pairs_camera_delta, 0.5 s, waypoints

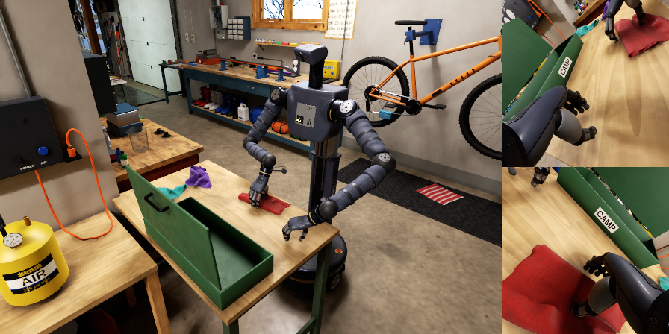R 55 183 1591, 3 88 47, -57 40 -72, 74, tips 15 2 125, 21 92 126, 4 91 125, -13 92 122, -28 92 108. L 192 307 1326, -10 86 49, 95 23 -20, 37, tips 15 -21 124, 21 -73 125, 4 -73 125, -13 -74 121, -28 -76 110. Base. Camera 926, -2 -89 -46

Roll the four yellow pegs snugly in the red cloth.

R: position x=+1 y=+3 z=+2 rotation rx=-0.1 ry=+0.0 rz=+0.0 grip=-2 thumb thumb_x=+0 thumb_y=+2 thumb_z=+0 index index_x=+0 index_y=-2 index_z=+0 middle middle_x=+0 middle_y=-2 middle_z=+0 ring ring_x=+0 ring_y=-2 ring_z=+0 little little_x=+0 little_y=-1 little_z=+0 | L: position x=-1 y=+3 z=-2 rotation rx=+0.2 ry=+0.4 rz=+0.7 grip=+1 thumb thumb_x=+0 thumb_y=+1 thumb_z=+0 index index_x=+1 index_y=-1 index_z=+0 middle middle_x=+0 middle_y=+0 middle_z=+0 ring ring_x=+0 ring_y=-1 ring_z=+0 little little_x=+0 little_y=+0 little_z=+0 | base forward=+0 left=+0 turn_left=+0.0
